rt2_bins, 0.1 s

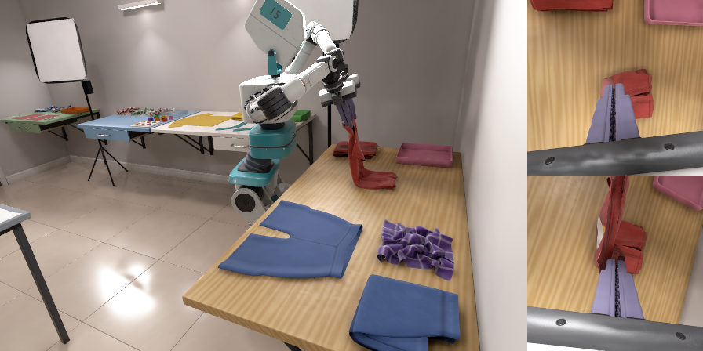R 391 -173 1046, 30 32 -90, 95 -9 29, 2. L 404 -19 1044, 29 12 -95, 96 -9 28, 3. Base. Camera 415 -1455 1369, -27 89 -38, 96 26 -8

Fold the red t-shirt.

0 123 129 123 128 133 128 255 123 128 123 130 132 128 244 128 128 128
